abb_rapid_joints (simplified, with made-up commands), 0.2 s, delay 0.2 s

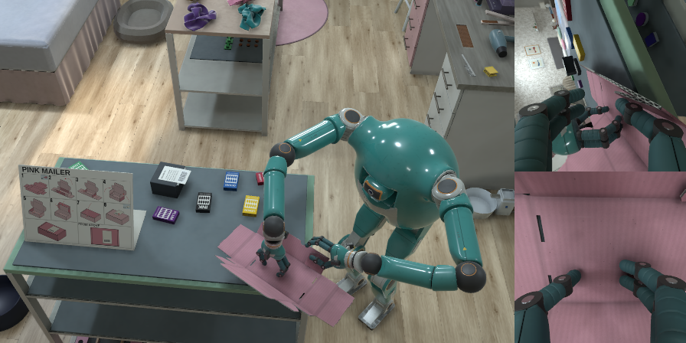R joints 114 35 -87 59 101 -82 -57, 620 -60 867, 0 1 -100, -25 97 1, 50, tips 0 -34 145, 12 33 146, -12 33 147. L joints 94 72 -84 118 -65 7 132, 493 7 920, 26 -88 -40, 12 44 -89, 40, tips 0 29 145, 12 -28 147, -12 -28 146. Torso joints 410. Base. Camera 1340 680 2467, -45 -52 -73, -76 65 0
T_ROB_R: MoveAbsJ [114.1,34.7,-86.9,58.9,100.6,-81.6,-56.6], v10, fine, tool0;
T_ROB_R: g_MoveTo 50.1;
T_ROB_R: Set_thumb [0.0,-34.2,145.3];
T_ROB_R: Set_index [11.5,32.9,146.5];
T_ROB_R: Set_middle [-11.5,33.1,146.6];
T_ROB_L: MoveAbsJ [94.1,71.7,-84.4,118.4,-65.0,6.7,131.9], v10, fine, tool0;
T_ROB_L: g_MoveTo 39.8;
T_ROB_L: Set_thumb [0.0,28.7,145.5];
T_ROB_L: Set_index [11.5,-28.1,146.7];
T_ROB_L: Set_middle [-11.5,-28.2,146.4];
Set_torso [409.6];
Set_base [0.0,0.0,0.0];

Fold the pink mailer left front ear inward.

T_ROB_R: MoveAbsJ [112.9,34.9,-87.0,58.8,100.7,-80.8,-57.1], v50, fine, tool0;
T_ROB_R: g_MoveTo 53.9;
T_ROB_R: Set_thumb [0.0,-39.2,147.2];
T_ROB_R: Set_index [11.5,32.1,146.7];
T_ROB_R: Set_middle [-11.5,32.2,146.5];
T_ROB_L: MoveAbsJ [79.9,77.0,-63.3,114.2,-51.1,22.1,116.2], v500, fine, tool0;
T_ROB_L: g_MoveTo 39.7;
T_ROB_L: Set_thumb [0.0,29.1,144.9];
T_ROB_L: Set_index [11.5,-27.7,145.9];
T_ROB_L: Set_middle [-11.5,-27.4,146.5];
